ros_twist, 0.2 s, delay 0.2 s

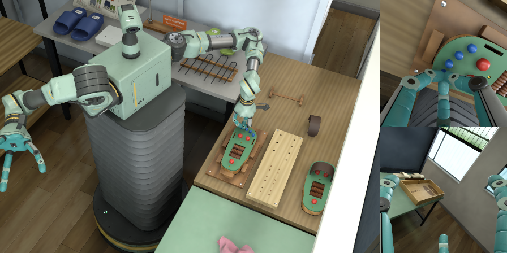R 204 -624 1341, 77 -63 -7, -64 -77 -1, 142, tips 0 -82 147, 71 41 147, -71 41 147. L 375 305 888, 0 0 -100, 95 -32 0, 0, tips 0 8 146, 8 -3 146, -5 -3 144. Base. Camera 964 -829 2268, -41 52 -75, 76 65 4

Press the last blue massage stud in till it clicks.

right_twist: {linear: {x: 0.006, y: 0.004, z: 0.001}, angular: {x: 0.00, y: 0.00, z: 0.00}}
right_gripper: {position: 0.142}
right_thumb: {thumb_x: 0.000, thumb_y: 0.000, thumb_z: 0.000}
right_index: {index_x: 0.000, index_y: 0.000, index_z: 0.000}
right_middle: {middle_x: 0.000, middle_y: 0.000, middle_z: 0.000}
left_twist: {linear: {x: 0.024, y: -0.045, z: 0.081}, angular: {x: 0.00, y: 0.00, z: 0.00}}
left_gripper: {position: 0.000}
left_thumb: {thumb_x: 0.000, thumb_y: 0.000, thumb_z: 0.000}
left_index: {index_x: 0.000, index_y: 0.000, index_z: 0.000}
left_middle: {middle_x: 0.000, middle_y: 0.000, middle_z: 0.000}
cmd_vel: {linear: {x: 0.000, y: 0.000}, angular: {z: 0.00}}
